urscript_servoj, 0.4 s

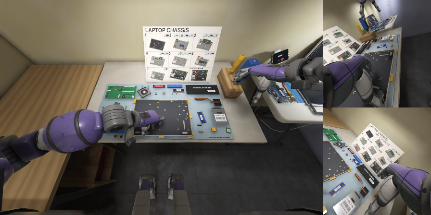R joints 59 94 -45 123 77 -43 17, 429 -334 205, 0 1 -100, 94 33 0, 96, tips 15 -12 123, 21 106 124, 4 106 125, -13 107 122. L joints 52 49 -66 130 37 -54 22, 320 35 47, -10 -10 -99, -60 80 -2, 35, tips 15 -12 111, 16 -81 112, 6 -43 74, -10 -40 66. Torso joints 438. Base. Head 0 60. Camera 150 0 545, 50 0 -87, 0 -100 0
servoj([1.0341, 1.6390, -0.7805, 2.1520, 1.3458, -0.7573, 0.2910]) # right
rq_move(0) # right
set_thumb([0.015, -0.012, 0.123]) # right
set_index([0.021, 0.106, 0.124]) # right
set_middle([0.004, 0.106, 0.125]) # right
set_ring([-0.013, 0.107, 0.122]) # right
servoj([0.9088, 0.8594, -1.1585, 2.2617, 0.6502, -0.9379, 0.3913]) # left
rq_move(161) # left
set_thumb([0.015, -0.012, 0.111]) # left
set_index([0.016, -0.081, 0.112]) # left
set_middle([0.006, -0.043, 0.074]) # left
set_ring([-0.010, -0.040, 0.066]) # left
set_torso([0.438])
set_base([0.000, 0.000, 0.0000])
set_head([-0.0007, 1.0475])

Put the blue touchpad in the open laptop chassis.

servoj([1.0346, 1.6383, -0.7798, 2.1526, 1.3441, -0.7598, 0.2923]) # right
servoj([0.6447, 1.0274, -0.9652, 2.3894, 0.3214, -0.9890, 0.8555]) # left
set_base([0.000, 0.000, 0.0001])
set_head([-0.0021, 1.0467])
